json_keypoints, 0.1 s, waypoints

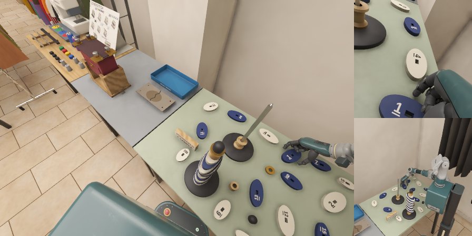R 571 -351 17, -18 16 -97, 66 75 0, 44, tips 15 6 124, 15 88 125, 7 44 74, -10 40 66, -21 39 59. Base. Head 25 55. Camera 119 26 664, 52 25 -82, 43 -90 0
{"arm": {"points": [593.1, -370.2, 133.9, 550.3, -375.5, 17.4, 592.6, -327.1, 17.4], "thumb": [14.9, 6.4, 123.9], "index": [14.9, 87.9, 125.0], "middle": [6.6, 43.6, 74.5], "ring": [-9.8, 40.2, 65.8], "little": [-21.0, 38.7, 59.4]}, "base": [0.0, 0.0, 0.000], "head": [0.445, 0.955]}

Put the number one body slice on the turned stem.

{"arm": {"points": [593.0, -371.0, 130.5, 550.2, -376.4, 14.0, 592.6, -327.8, 14.0], "thumb": [15.0, 6.6, 123.9], "index": [15.0, 87.1, 125.0], "middle": [6.6, 43.6, 74.6], "ring": [-9.9, 40.3, 66.0], "little": [-20.6, 38.8, 59.4]}, "base": [0.0, 0.2, 0.000]}
